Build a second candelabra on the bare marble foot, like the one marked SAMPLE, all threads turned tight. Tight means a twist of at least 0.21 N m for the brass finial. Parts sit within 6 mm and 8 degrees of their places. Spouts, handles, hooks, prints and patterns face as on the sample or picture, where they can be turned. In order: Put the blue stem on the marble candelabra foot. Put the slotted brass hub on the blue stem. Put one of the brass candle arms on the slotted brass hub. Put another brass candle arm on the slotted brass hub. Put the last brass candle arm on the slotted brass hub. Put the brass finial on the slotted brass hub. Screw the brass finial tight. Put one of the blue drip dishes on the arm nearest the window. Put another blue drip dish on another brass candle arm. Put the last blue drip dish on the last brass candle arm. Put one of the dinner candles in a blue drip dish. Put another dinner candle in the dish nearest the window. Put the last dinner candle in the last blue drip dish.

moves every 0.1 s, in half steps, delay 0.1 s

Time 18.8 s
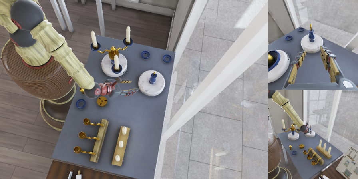C567 R509782374570562536545500411059e411656389

R392504448
R391510452497496504500
R390520460497496504500
R393524465499496504500
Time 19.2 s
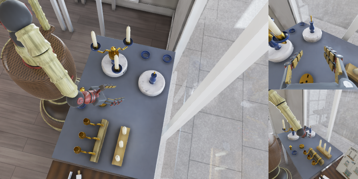C567 R488783363568564536547501412090e402654385

R396534471499494504500
R400542478500494502500
R418552490500492500500
R441554501500492498500
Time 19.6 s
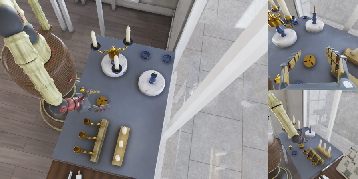C567 R468790357566565538550501413097e396656379

R468546506
R488532510498496500500
R496516507
hold
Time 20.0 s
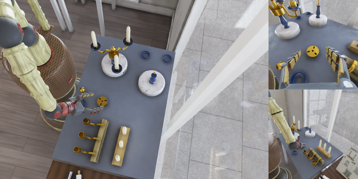C567 R460799357565564541553500415097e395662373

R498500502
hold
hold
R500496502
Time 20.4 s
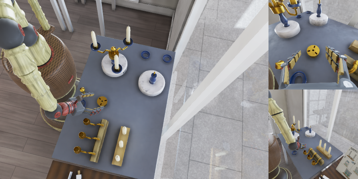C567 R460800357565564541554500416097e395663373

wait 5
R499498504
hold
R499496504
hold
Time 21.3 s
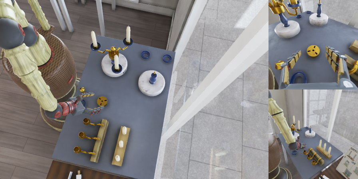C567 R460800358565564541554500416097e395663373

hold
R500498502
R503504505
R509514508
R516526513
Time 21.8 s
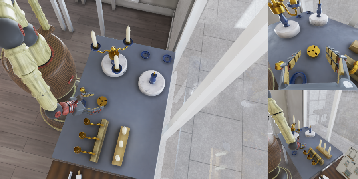C567 R460800358565564541554500416097e395663373

R521538516
R521538516500500500474
R516528511
R509516508500502500500
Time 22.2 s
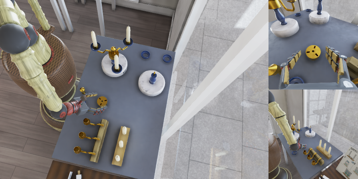C567 R464808360565564541554500416097e399668371

hold
hold
hold
R500496502500500500471
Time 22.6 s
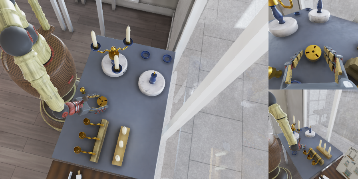C567 R465810361565564541553500415080e400670370

hold
hold
hold
hold
